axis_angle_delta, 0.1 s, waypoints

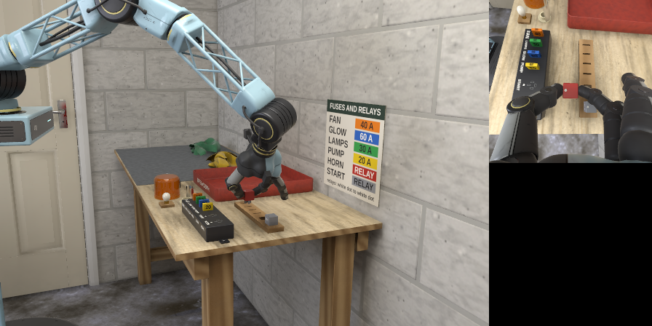R 750 -278 109, -5 63 -77, 99 12 4, 23, tips 0 -24 175, 30 100 175, 0 22 177, -30 100 175. Base. Camera 466 -1390 434, 23 95 -21, 97 -24 0

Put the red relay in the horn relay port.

position: -2.6 -1.4 0.2; rotation: -0.41 0.91 -0.05 0.4; gripper: 0.8; thumb: 0.0 0.7 -0.2; index: 0.0 0.0 0.0; middle: 0.0 -1.1 -0.4; ring: 0.0 0.0 0.0
base: 0.0 0.0 0.0
